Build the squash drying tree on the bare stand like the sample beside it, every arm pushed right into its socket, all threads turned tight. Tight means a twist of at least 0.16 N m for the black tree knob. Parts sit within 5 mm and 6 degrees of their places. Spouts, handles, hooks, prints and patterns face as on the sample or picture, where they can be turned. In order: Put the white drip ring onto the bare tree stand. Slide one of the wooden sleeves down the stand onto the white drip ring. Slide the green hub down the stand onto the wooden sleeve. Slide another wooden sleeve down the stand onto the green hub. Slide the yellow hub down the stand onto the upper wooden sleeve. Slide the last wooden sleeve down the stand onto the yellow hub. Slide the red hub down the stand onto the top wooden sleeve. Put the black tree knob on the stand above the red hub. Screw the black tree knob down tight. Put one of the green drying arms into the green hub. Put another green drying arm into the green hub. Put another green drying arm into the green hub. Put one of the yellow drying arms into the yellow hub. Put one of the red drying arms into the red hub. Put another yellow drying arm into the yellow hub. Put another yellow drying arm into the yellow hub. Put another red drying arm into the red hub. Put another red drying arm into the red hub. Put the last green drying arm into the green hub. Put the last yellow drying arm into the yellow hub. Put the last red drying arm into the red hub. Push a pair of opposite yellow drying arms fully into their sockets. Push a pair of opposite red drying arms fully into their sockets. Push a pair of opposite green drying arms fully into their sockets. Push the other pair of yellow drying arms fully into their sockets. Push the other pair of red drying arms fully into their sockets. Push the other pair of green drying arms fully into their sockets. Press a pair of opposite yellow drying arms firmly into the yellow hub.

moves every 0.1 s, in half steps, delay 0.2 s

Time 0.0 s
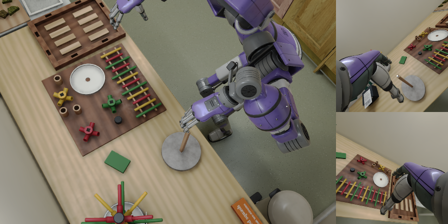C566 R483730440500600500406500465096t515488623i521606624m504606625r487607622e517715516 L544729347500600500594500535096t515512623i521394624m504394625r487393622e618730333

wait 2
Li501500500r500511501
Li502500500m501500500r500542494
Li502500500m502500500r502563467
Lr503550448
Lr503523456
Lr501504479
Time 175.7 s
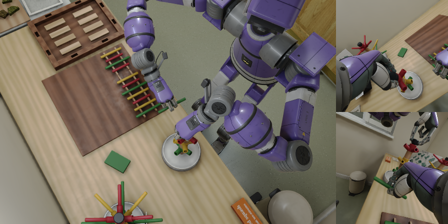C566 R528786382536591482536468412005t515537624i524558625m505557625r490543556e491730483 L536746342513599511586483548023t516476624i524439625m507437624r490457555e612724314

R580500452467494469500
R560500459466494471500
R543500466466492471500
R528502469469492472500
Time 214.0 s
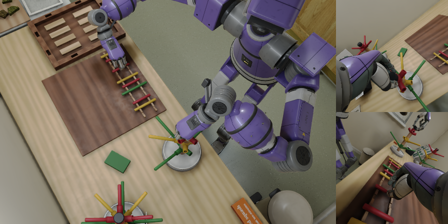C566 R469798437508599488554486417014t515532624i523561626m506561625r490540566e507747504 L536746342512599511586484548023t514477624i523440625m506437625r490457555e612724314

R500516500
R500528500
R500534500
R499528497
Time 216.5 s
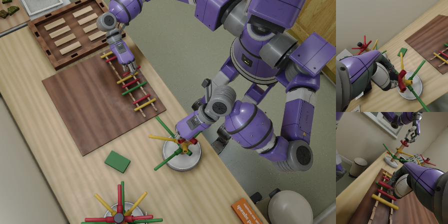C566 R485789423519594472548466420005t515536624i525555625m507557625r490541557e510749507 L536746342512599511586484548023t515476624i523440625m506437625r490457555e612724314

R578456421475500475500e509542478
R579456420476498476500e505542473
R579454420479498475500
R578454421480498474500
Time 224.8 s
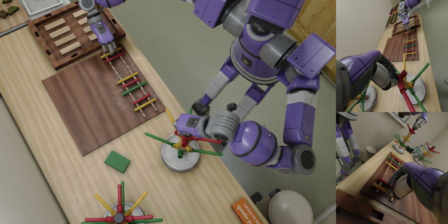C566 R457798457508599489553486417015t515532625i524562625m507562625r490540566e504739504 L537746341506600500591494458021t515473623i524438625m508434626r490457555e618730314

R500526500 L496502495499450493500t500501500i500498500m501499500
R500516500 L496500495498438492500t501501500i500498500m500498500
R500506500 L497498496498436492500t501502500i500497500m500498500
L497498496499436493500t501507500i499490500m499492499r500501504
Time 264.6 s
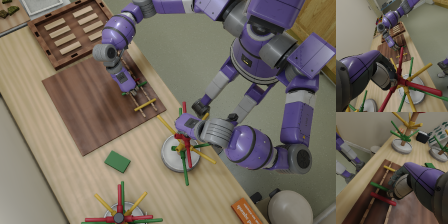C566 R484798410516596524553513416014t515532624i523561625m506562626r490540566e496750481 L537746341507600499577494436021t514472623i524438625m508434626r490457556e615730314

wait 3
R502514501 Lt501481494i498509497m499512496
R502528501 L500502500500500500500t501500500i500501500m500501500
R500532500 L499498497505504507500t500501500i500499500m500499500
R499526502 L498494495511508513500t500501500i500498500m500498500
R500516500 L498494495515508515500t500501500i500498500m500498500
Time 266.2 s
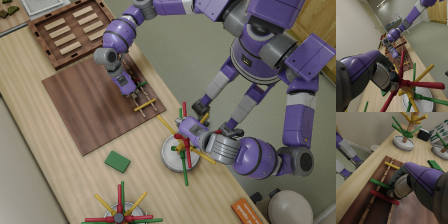C566 R484804411515596524553512416014t515532624i523561625m506561625r490540566e497752481 L536746340491598515569517430040t514482624i524426626m507426625r490459562e620736315

Rt500502500i500498500m500497500 Lt500497500i500503500m500503500
Rt500504500i500496500m500495500 Lt500494500i500506500m500505500
Rt500504500i500495500m500495500 Lm500505500
Rt500504500i500495500m500495500 L498500499t500495500i500506500m500505500
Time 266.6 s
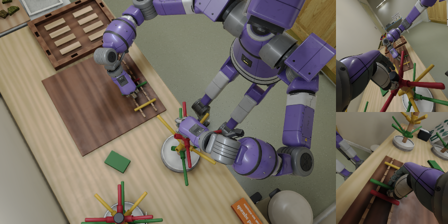C566 R484804411515596524553512416012t515533624i523560625m506560625r490540566e497752481 L536746340491598515569517430036t515479625i524428626m507428625r490460566e620736315

Rt500505499i500498499m500498499 Lt500500499i500506500m500505500
Rt502516494i499494497m499493496r500501498 Lt500501500i500506500m500505500
Rt503526489i498490495m499489493r500500497 Lt500499500i499501500m500501500
Rt503527488i497488495m499487493r500500497 Lt500486497i499504498m500503498r500500499
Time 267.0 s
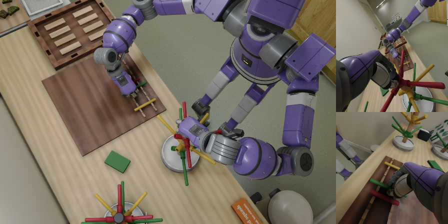C566 R484804411515596524553512416008t515534625i524557625m507557626r490540566e497752481 L536746340491598515569517430027t515476625i524435626m507433626r490460566e620736315

Ri497487495r500500497 Lt502475493i498509497m499508496r500500497
Rr500500497 L500500500t502469489i498514495m499512495
R500496500r500500497 Lt502471490r500500497
R500478500r500500497 Li498514495m500513495r500500497
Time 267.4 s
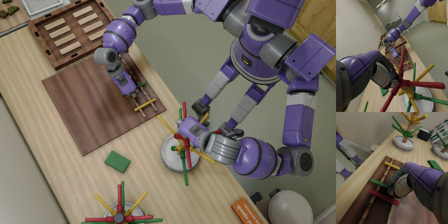C566 R484804411515596524554513416005t515536624i523557625m507557625r490540562e497752481 L536746340491599515569517430024t516474624i524435625m506434625r490459564e620736315

R501460494497502501500
R510454464493510505500r500501498e493484501 Lr500500497
R520458432488518510500
R525462405484520514500 Lm499513495r500499497
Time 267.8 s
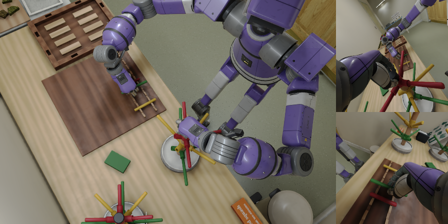C566 R484799409515596523552512416005t515537624i523557625m507557625r490541558e496751481 L536746340491599514569517430023t516473624i524436625m507435625r490459560e620736315

R527470397482520513500r500501499
R528472391483520511500 L500502500
R529474389483518511500 L500506500r500499499
R530474392483518511500r499501499 L500508500
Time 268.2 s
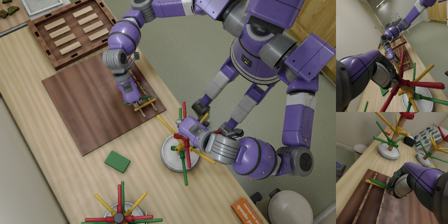C566 R490792389509599510539506408005t515537624i523557625m507557625r490542557e495751476 L536746340491599514569517430023t515473624i524436625m506435625r490459557e619736315

R531476394481516510500 L500512500
R533476395479516509500 Lr499499499
R532476397480514508500
R533480409484512505500
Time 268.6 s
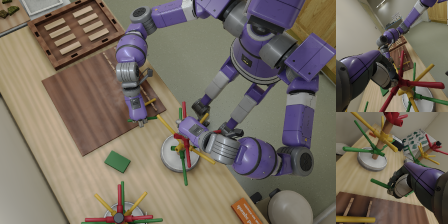C566 R496786365501600497527497404005t515537624i523557625m507557625r489543556e495755462 L536746340490598514569517430022t515473624i524436625m506434625r490458557e620737315

R532486418486512506500
R532490431486510504500
R531496446489508503500e512510465
R528502465489508503500e510510481
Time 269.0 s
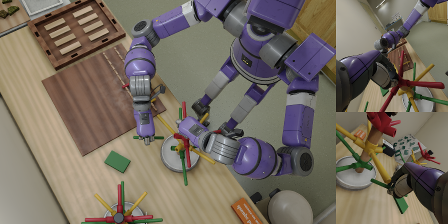C566 R503782346496599486518487403005t515537624i523557625m507557625r489543556e497758448 L536746340490598514569517430022t515473624i524436625m506434625r489457556e620737315

R525506479492506502500
R515506490495504502500
hold
hold
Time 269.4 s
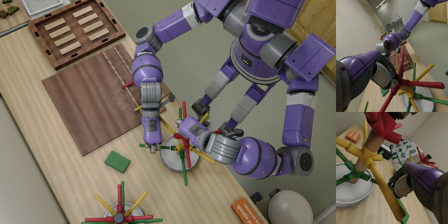C566 R508783339494598480514481403005t515537624i523557625m507557625r489543556e500760443 L536746340490598514569517430022t515473624i524436625m506434625r489457556e620737315

hold
R500500500
hold
R500502500502498496500
R499504502501496494500
R502502501
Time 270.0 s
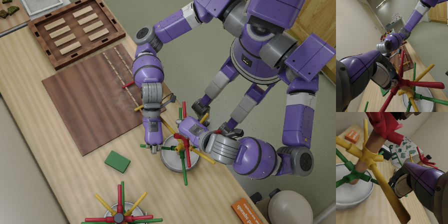C566 R509783339493598479513480403005t515537624i523557625m507557625r489543556e500761443 L536746340490598514569517430022t515473624i524436625m506434625r489457556e620737315

R504504500501498498500
R507504499
R507504499
R506502501
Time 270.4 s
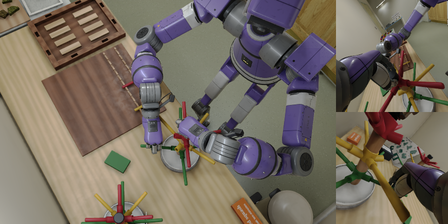C566 R509783339497598480514480403005t515537624i523557625m507557625r489543556e500761443 L536746340490598514569517430022t515473624i524436625m506434625r489457556e620737315

hold
hold
R501502498
hold
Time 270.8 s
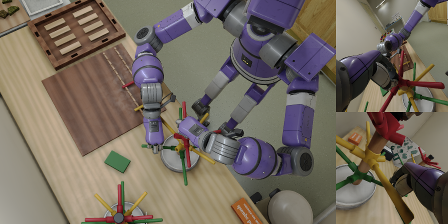C566 R510784339497598480515480403005t515537624i523557625m507557625r489543556e500761443 L536746340490598514569517430022t515473624i524436625m506434625r489457556e620737315

R507504499
R512504499
R513506500
R513508500
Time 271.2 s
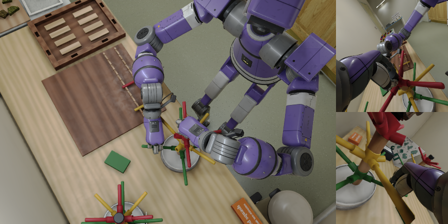C566 R510784339496598480515480403005t514537624i523557625m507557625r489543556e500762443 L536746340490598514569517430022t515473624i524436625m506435625r489457556e620737315

R513508500
R512506499
hold
hold
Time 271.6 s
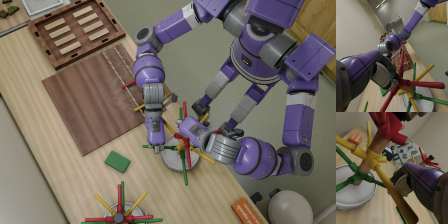C566 R511784339496598479514480403005t514537624i523557625m506557625r489543556e501762443 L536746340490598514569517430022t516473624i524436625m506435625r489457556e620737315

R500500500500500500500
hold
hold
hold
R498500499
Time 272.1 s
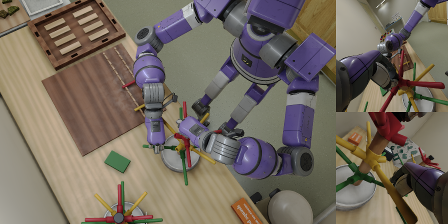C566 R511784339496598479514480403005t514537624i523557625m506557625r489543556e501762443 L537746340490598514569517430022t516473624i524436625m506435625r489457556e620737315

hold
Lt501473491
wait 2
Rt502514495i499493498m499493497
Rt499500500i500499500m500499500
Rt500499500i500501500m500501500
Rt500499500i500502500m500502500
Rt500499500i500502500m500502500
